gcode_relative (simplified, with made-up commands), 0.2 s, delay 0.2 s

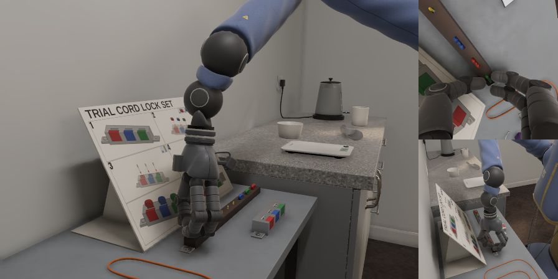R 519 351 24, -5 17 -98, -92 37 11, 8, tips 0 -16 159, 15 14 160, -15 14 160. Camera 47 806 334, 67 -72 -18, -73 -69 1

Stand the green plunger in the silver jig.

G91 G1 X0.0 Y0.0 Z0.0 A0.0 B0.0 C0.0 S0.0
M100 (thumb) 0.0 1.9 0.0
M100 (index) 0.0 -2.6 0.1
M100 (middle) 0.0 -2.6 0.1
